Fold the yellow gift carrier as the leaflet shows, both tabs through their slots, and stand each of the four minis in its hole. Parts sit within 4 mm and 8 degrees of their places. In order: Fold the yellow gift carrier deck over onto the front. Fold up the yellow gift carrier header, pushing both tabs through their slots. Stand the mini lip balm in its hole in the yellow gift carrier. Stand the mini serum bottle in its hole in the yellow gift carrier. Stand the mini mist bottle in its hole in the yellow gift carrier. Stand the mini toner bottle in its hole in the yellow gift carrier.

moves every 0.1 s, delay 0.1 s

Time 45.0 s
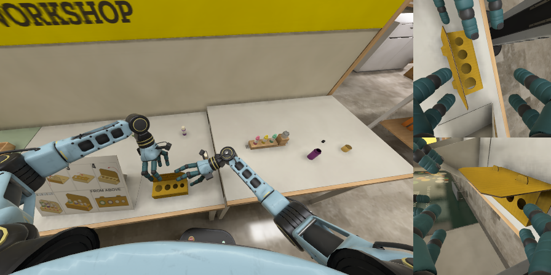C552 R479654311413541472539591513100t519442631i519558631m481558631r481442631e566616262 L453640312521588458490459409093t519556630i519446630m481446630r481554630e392577279

Lt500507500i500492500m500492500r500508500
hold
hold
R505496497 L502499500501502500500t500488500i500512500m500512500r500488500
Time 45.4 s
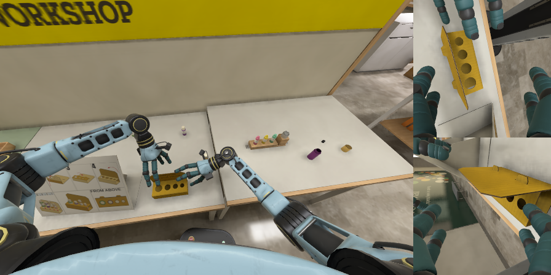C552 R479654311413541472539591513099t519442631i519558631m481558631r481442631e566616262 L453640312521588458490459409112t519566631i519434631m481434631r481566631e392577279

R511492494 L504499501502504500500
R521485489 L508498504503508499500t500489500i500511500m500512500r500489500
R530478484 L512498506505512499500t500489499i500511499m500511499r500490499
R539472479e534503476 L515497508506517499500t500489500i500511500m500511500r500489500
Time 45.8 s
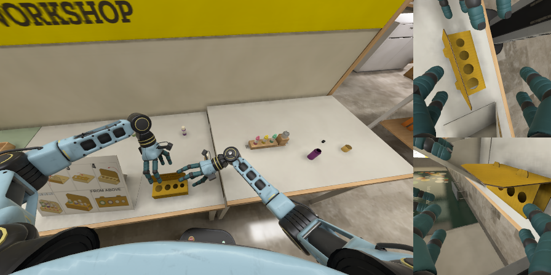C552 R485650308413541472539591513099t519442631i519558631m481558631r481442631e573617259 L455639314519589459482462409088t519552631i519447631m481448631r481553631e394578281

R545467476 L517497509508519499500t500489500i500511500m500512500r500489500
R548465474 L517497510508520498500t500488500i500512500m500512500r500489500
R549465474 L518498509508521498500t500488500i500512500m500512500r500489500
R545467475 L518499509508521498500t500488500i500512500m500512500r500489500
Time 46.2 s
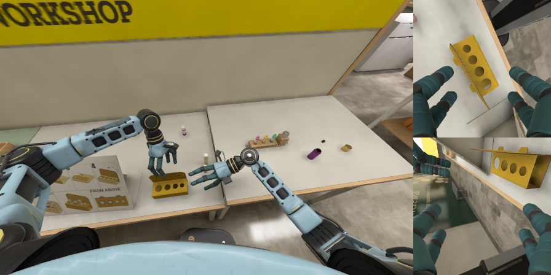C552 R500638300413542473539591513099t519442631i519558631m481558631r481442631e587616249 L460638318511592463460470413059t519537631i519461631m481461631r481540631e398579286

R539471478 L518500510509521498500t500495500i500511500m500510500r500489500
R529478483 L517500510509521498500t500495500i500505500m500505500r500495500
R520485488 L517500510509521498500i500504500m500504500r500495500
R511491494 L518501509508521498500t500496499i500505499m500505499r500495499
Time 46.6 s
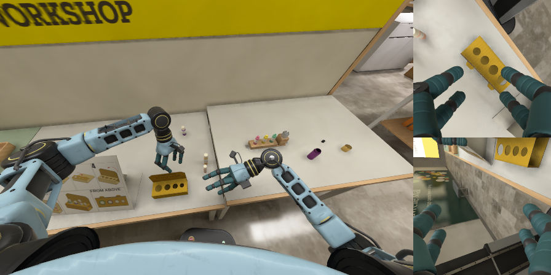C552 R511630294413541473539591513099t519442631i519558631m481558631r481442631e596612243 L466639322505596471439480424043t519529631i519470631m481470631r481531632e403580290

R505496497 L518503508508521498500t500490498i500515497m500515497r500485497
L517503508509521498500t500501500i500501500m500501500r500498500e514498511
L517504508509521498500t500502501
L517505507509521498500t500505501
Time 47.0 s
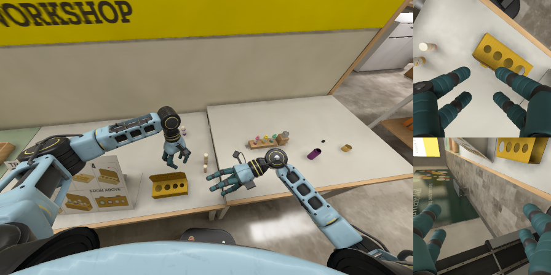C552 R512629294413541472539591513099t519442631i519558631m481558631r481442631e597612242 L473640325500598481419489442037t519527631i519474631m481474631r481526631e408580294

L517506506508521498500
L517507506508521498500m500498500
L517507506508521498500
L516508505509521498500
